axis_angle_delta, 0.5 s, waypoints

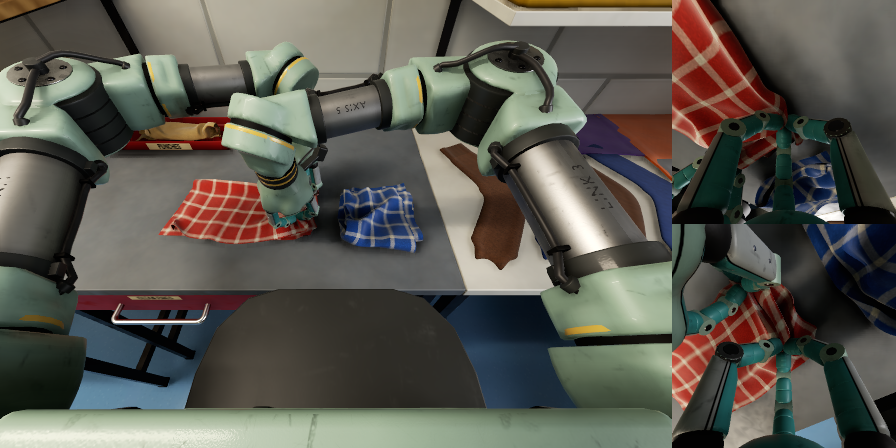R 435 84 813, 27 -2 -96, -91 -32 -25, 2, tips 0 -10 143, 7 4 143, -7 4 142. L 524 75 800, -4 0 -100, 98 -17 -4, 2, tips 0 9 143, 8 -4 142, -7 -4 141. Base. Head 0 52. Camera 102 1 1207, 62 0 -79, 0 -100 0

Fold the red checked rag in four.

right position: -0.2 0.6 2.7; rotation: -0.07 1.00 0.00 1.0; gripper: 1.7; thumb: 0.0 1.9 -1.2; index: -2.5 -1.4 -2.1; middle: 2.5 -1.3 -2.0
left position: 0.3 0.6 3.7; rotation: 0.05 1.00 -0.01 5.7; gripper: 1.5; thumb: 0.0 -1.8 -1.2; index: -2.5 1.4 -2.0; middle: 2.3 1.4 -1.9
base: 0.0 0.0 0.0
